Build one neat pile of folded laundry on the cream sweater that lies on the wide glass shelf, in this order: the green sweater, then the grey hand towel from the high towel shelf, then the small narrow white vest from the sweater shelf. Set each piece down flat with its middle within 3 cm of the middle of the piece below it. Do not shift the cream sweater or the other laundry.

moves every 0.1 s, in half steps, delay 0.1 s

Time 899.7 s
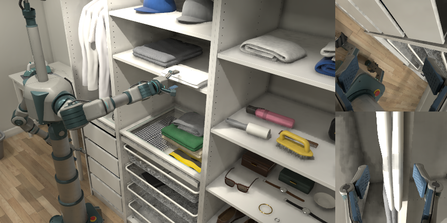C530 R511654595568504573497600497068e411653504 L338864710566573518575434496096e262760677

R509498517
R501496506
hold
R496496501500500500460
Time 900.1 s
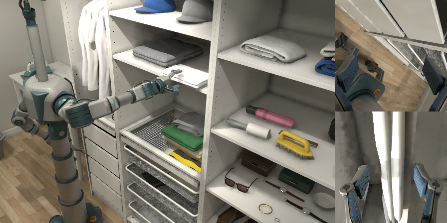C530 R514654598568504573497600497068e416653506 L338864710566573518575434496096e262760677

R496496501500500500460
R496496501500500500460
R496498503500500500460
R496498503500500498463
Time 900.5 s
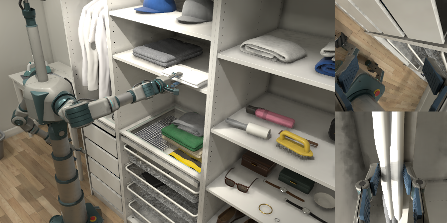C530 R514654598568504573497600497037e416653506 L338864710566573518575434496096e262760677

hold
R496496501500500500500
hold
hold
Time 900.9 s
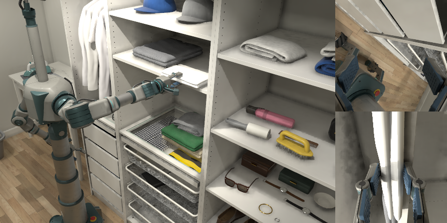C530 R514654598568504573498600497037e416653506 L338864710566573518575434496096e262760677

hold
hold
R496494501
hold
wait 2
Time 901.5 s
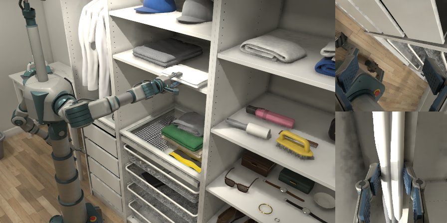C530 R514654598568504573498600497037e416653506 L338864710566573518575434496096e262760677

R486484492
R477474478
R469468455502490498500
R467470435502480498500
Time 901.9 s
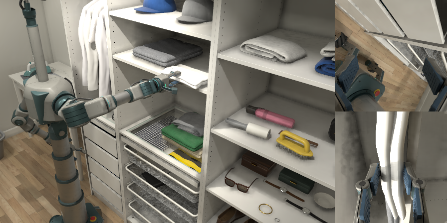C530 R511651594568504573498600497037e413652505 L338864710566573518575434496096e262760677

R474482419502472498500e479562467
R479500414504466499500
R479528425504464499500
R481556443504466497500
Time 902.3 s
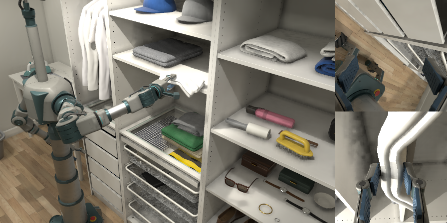C530 R505651574547501588500600499037e408669497 L338864710566573518575434496096e262760677

R482580471502472498500
R481594496502478500500
R482600510502484500500
R483602516500488500500
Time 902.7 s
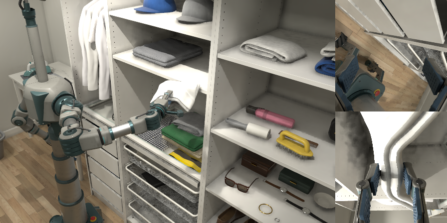C530 R502671570532498595501600502037e409679495 L338864709566573518575434496096e262760677

R489596529498500500500
R496580542498514500500
R501544549498526500500
R506510552498534500500
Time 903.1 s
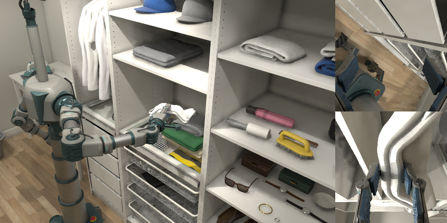C530 R501688577537498593501600502037e409683495 L338864710566573518575434496096e262760677

R508486549498536500500
R510476549498536500500
R513476555498538500500
R518482564498538500500
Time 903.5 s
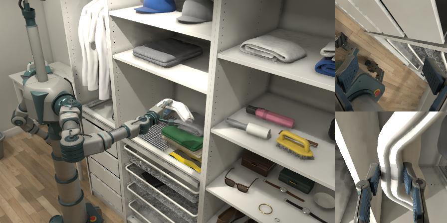C530 R504686589564500577500600500036e410685495 L337864710566573518575434496096e262760677

R525496575500534500500
R527514588502528500500
R528528592502518498500
R530540592502510498500
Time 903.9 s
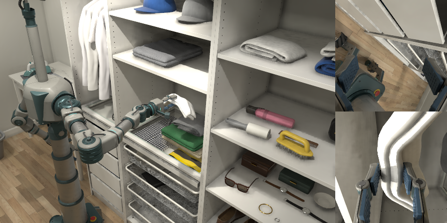C530 R509688605577500564500600500036e423690501 L338864710566573518575434496096e262760677

R527552586504502497500
R524560581503494495500
R523564577503490495500
R525566577504490497500
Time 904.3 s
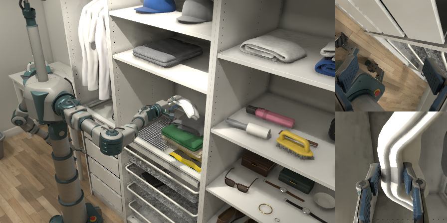C530 R517703625576497565503600502036e445691518 L338864710566573518575434496096e262760677

R525568577504488497500
R525566577504488497500
R531558577504490497500
R538550580502492498500
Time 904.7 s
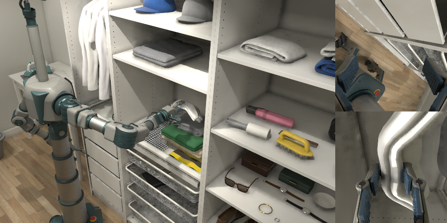C530 R524718642570493571505600504036e457696534 L338864710566573518575434496096e261760677

R548536580502494498500
R559522582504496497500
R565510581e531524598
R568502576504502499500e526516601
